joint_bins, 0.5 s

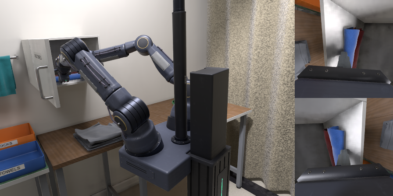R joints -28 54 5 58 -76 52 -15, 730 -8 413, 81 -19 -56, -54 13 -83, 0. L joints -5 43 10 65 -41 23 -74, 760 124 414, 81 -19 -56, 54 -13 83, 0. Torso joints 591. Base. Camera -545 752 665, 66 -70 -28, -74 -67 -6

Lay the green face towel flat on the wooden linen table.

132 138 130 108 133 128 114 2 129 141 134 106 131 137 119 3 128 128 128 128
